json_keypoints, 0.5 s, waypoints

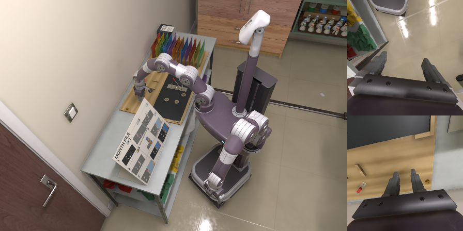R 266 -616 85, 4 -8 -100, 87 50 0, 32. L 403 228 113, 0 0 -100, 0 100 0, 94. Base. Camera 791 480 1482, -34 -47 -81, -75 66 -6
{"right": {"points": [261.2, -606.5, 204.1, 244.2, -628.5, 84.5, 288.8, -602.7, 84.5]}, "left": {"points": [403.2, 227.8, 233.5, 403.0, 285.0, 113.6, 403.0, 171.0, 113.4]}, "base": [0.0, 0.0, 0.000]}

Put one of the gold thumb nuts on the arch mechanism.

{"right": {"points": [374.8, -645.2, 179.2, 360.4, -670.2, 59.9, 404.8, -644.1, 60.2]}, "left": {"points": [403.1, 227.6, 233.4, 403.1, 284.9, 113.6, 403.1, 170.9, 113.3]}, "base": [-0.2, -0.1, 0.000]}
